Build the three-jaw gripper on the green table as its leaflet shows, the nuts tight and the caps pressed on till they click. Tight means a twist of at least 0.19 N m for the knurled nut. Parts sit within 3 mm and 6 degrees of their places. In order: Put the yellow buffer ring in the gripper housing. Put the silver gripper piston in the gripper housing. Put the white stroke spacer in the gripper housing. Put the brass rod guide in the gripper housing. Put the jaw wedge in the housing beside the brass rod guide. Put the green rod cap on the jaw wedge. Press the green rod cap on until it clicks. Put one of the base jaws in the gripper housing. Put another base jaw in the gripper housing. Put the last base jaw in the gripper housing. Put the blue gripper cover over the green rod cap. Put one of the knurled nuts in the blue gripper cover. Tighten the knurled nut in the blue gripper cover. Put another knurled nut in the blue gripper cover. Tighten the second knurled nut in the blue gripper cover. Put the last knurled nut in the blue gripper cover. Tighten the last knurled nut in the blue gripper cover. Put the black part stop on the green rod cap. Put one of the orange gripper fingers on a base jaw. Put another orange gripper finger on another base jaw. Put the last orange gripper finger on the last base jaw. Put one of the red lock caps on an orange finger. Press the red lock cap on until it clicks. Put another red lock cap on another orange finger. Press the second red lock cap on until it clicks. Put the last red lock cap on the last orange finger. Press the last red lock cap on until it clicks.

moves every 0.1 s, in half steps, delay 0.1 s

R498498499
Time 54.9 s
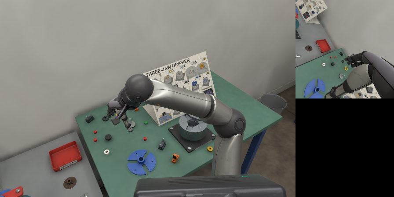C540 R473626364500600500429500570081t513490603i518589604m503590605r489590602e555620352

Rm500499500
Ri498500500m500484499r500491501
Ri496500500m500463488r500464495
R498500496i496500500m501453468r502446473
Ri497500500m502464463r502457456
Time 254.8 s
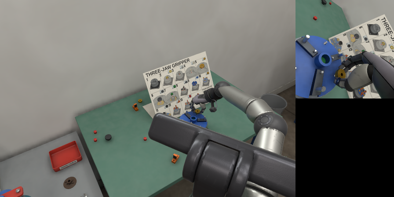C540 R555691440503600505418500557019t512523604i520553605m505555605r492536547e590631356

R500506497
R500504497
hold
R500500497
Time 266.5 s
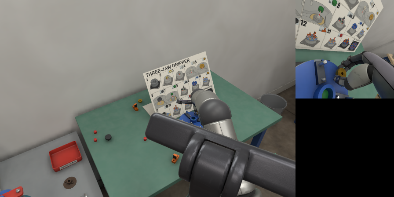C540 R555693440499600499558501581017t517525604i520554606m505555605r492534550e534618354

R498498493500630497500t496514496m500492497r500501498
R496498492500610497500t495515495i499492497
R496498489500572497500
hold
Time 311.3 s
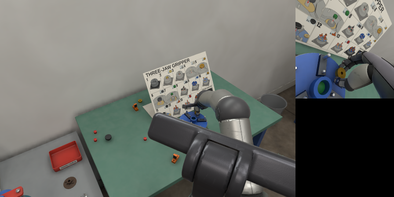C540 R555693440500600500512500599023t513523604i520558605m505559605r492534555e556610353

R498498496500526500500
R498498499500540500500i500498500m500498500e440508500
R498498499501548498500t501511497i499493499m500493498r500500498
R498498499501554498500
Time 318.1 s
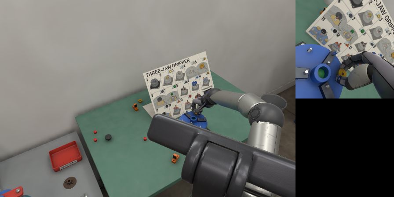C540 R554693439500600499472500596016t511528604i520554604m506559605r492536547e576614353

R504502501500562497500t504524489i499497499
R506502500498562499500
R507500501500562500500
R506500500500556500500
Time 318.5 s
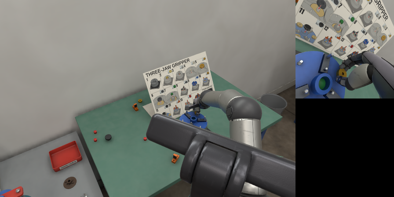C540 R554693439500600500506500600016t511528603i520555604m506559605r492536547e558610353

R506500500501542498500
R503500497500484500500
Rt507525489i499498500m499479491
hold
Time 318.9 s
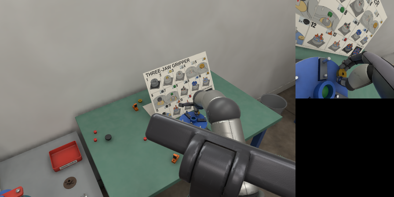C540 R554693440500600500518500598016t510528603i520554603m506559605r492536547e555610353

hold
Ri498496499
R498500499498506499500
R500502500498516499500
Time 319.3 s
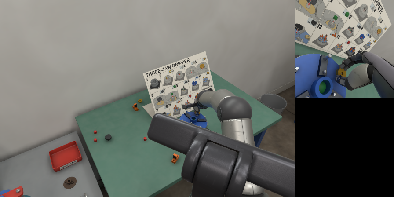C540 R554693440499600500511500599017t513527604i520556604m508559605r492536547e557610353

R500502500498524499500
R500502500498528499500
R500502500498526499500t506525489
hold
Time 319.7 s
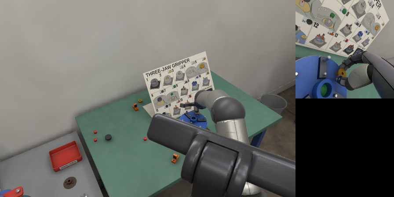C540 R554693440500600500523501597017t511527603i520555604m508559605r492536547e550611353

hold
Rt509525489m496479490
R501502498500502500500
hold
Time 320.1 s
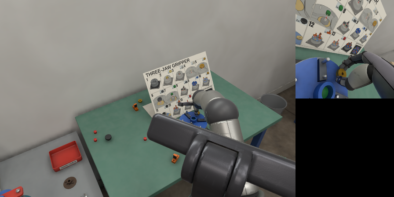C540 R554693440500600500528500596017t511527604i520556604m507559605r492536547e548611353

hold
R500498500500500500500
hold
hold
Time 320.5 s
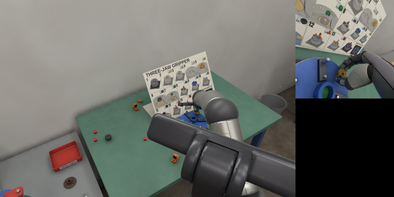C540 R554693440500600500528500596017t513527604i519555604m506558605r492536547e549611353

hold
R503500497t503525488i500495498m498478490
Rt496520490i500494498m499483494
R502498488t494508497m501485495
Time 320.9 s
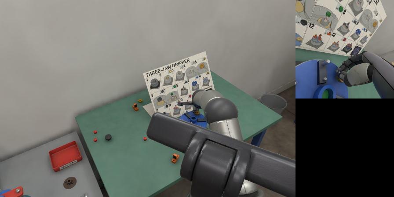C540 R554693441500600500528500596000t521547596i519553603m502552604r492536547e549611353

hold
Rt496503500m500487495
Rt496492504i500498500m499493497r500499503
Rt495476507i500505501m500504499r500499504
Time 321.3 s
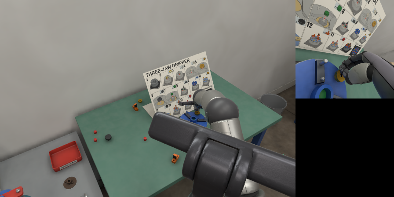C540 R554693441500600500528500596000t518549596i519554604m505553605r492536547e549611353

Rt495468508i501509502m501510500r500497506
Rt495465508m501510500r500498506
Rt496468505m500507500r500500505
Rt497474502m500502500r500501503
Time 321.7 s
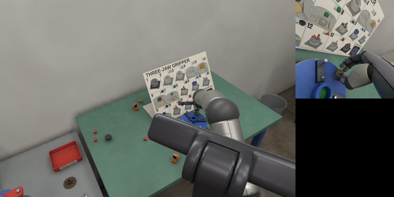C540 R554692440500600500528500596028t514522604i520562606m505563605r492533554e549611353

Rt499495500
Rt500501500
Rt501503500
Rt501502500
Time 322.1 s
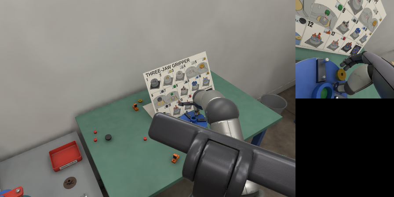C540 R554693440500600500528500596037t511513604i520563606m505563605r492534556e549611353

R498494499t502501500
R500488497500502500500
R500476497t502501501
R498468496t500501500
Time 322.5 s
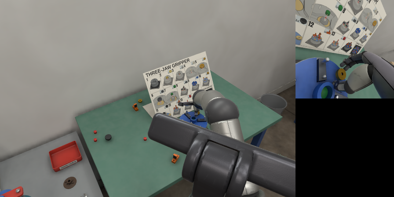C540 R554692440500600499529501596036t513515604i520563606m505563605r492534556e549610352

R498458496501500498500
R497456497
R498460499
R498468499
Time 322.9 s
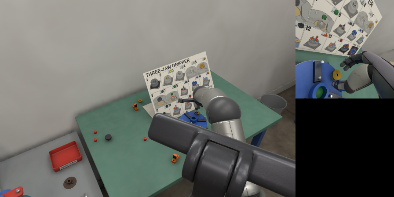C540 R554686440500600500529500596035t513516604i520563606m505563605r492534556e549607350

hold
hold
hold
hold
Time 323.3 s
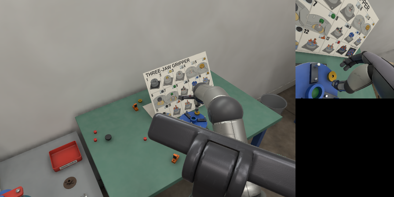C540 R554683440500600500529500596035t513516604i520563606m505563605r492534556e549607350

R496482499500490500500
R492470501500480500500m500499500
R486460501500464500500
R482458503500450500500
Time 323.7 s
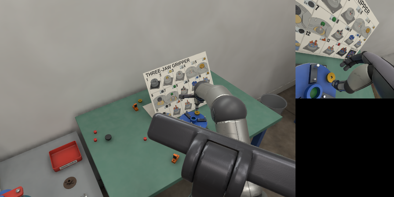C540 R553680440500600500520500598035t513516604i520563606m505563605r492534556e554605349

R481460505502446501500
R481464505502448501500
R485474503502458501500
R487482503500468500500
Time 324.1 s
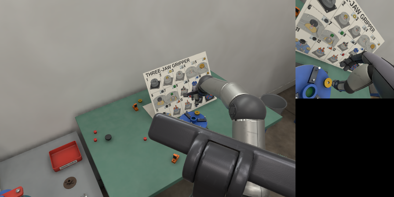C540 R551674441500600500490500600034t513516604i520563606m505563605r492534556e566605349

R492490501500480500500
hold
hold
hold
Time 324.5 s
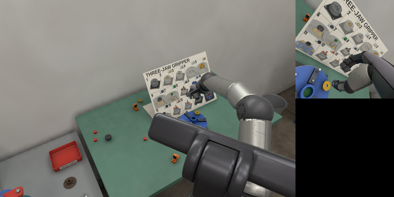C540 R550673442500600500482500598034t513516604i520563606m505563605r492534556e569607349

hold
R498494496
R500482497e503484500
R500464497e503466500
R498446499e503450500
R497434497e501442498
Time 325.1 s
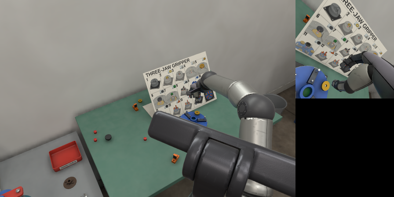C540 R550670441500600500482500598034t513516604i520563606m505563605r492534556e569602349

R497432497e500440497
R498434499e500442497
R498440499e500444500
R498448499e502446501
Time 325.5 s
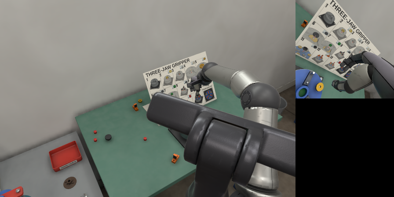C540 R550659441500600500482500598034t513516604i520563606m505563605r492534556e569592349

R497464497e500454503
hold
R500492497
hold
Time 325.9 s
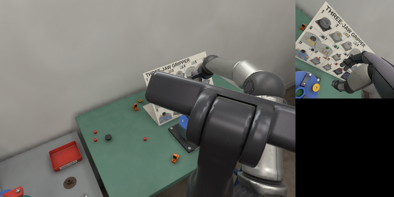C540 R550654441500600500482500598034t513516604i520563606m505563605r492534556e569587349

hold
hold
hold
R502502491500490500500
